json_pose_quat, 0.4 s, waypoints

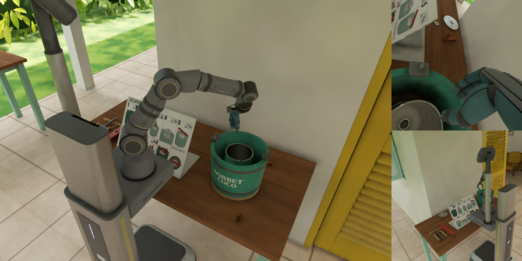R 397 -275 996, -16 -17 -97, 68 69 -23, 29, tips 12 19 105, 18 62 105, 4 59 106. Base. Camera -540 -642 1700, 69 42 -59, 52 -85 1
{"arm": {"position": [0.397, -0.275, 0.996], "rotation": [0.044, -0.376, -0.919, 0.109], "gripper": 0.029, "thumb": [0.012, 0.019, 0.105], "index": [0.018, 0.062, 0.105], "middle": [0.004, 0.059, 0.106]}, "base": [0.000, 0.000, 0.000]}

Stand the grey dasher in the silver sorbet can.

{"arm": {"position": [0.397, -0.274, 1.049], "rotation": [0.045, -0.375, -0.919, 0.109], "gripper": 0.028, "thumb": [0.012, 0.019, 0.104], "index": [0.018, 0.060, 0.105], "middle": [0.003, 0.060, 0.105]}}
